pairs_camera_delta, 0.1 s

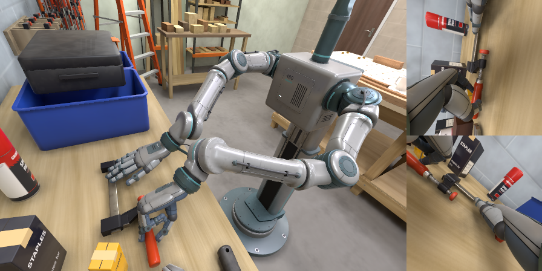R -183 138 597, -28 81 52, -87 1 -50, 26, tips 55 104 75, 27 141 91, 4 149 97, -18 142 92, -40 120 81. L -112 226 429, -10 100 1, 99 9 11, 1, tips 17 -36 120, 14 -73 123, 7 -32 70, -8 -28 65, -17 -31 56. Camera 470, 9 -78 -61

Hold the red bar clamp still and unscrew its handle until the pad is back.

R: position x=+1 y=+3 z=+3 rotation rx=+0.4 ry=+0.8 rz=-1.0 grip=-4 thumb thumb_x=+0 thumb_y=+0 thumb_z=+0 index index_x=+0 index_y=+0 index_z=+0 middle middle_x=+0 middle_y=-7 middle_z=+8 ring ring_x=+0 ring_y=+0 ring_z=+0 little little_x=+1 little_y=+0 little_z=+0 | L: position x=+0 y=-1 z=+2 rotation rx=-5.6 ry=-7.7 rz=+9.9 grip=-1 thumb thumb_x=+0 thumb_y=+0 thumb_z=+0 index index_x=+0 index_y=+3 index_z=+0 middle middle_x=+0 middle_y=+0 middle_z=+0 ring ring_x=+0 ring_y=+0 ring_z=-1 little little_x=+0 little_y=+0 little_z=+1
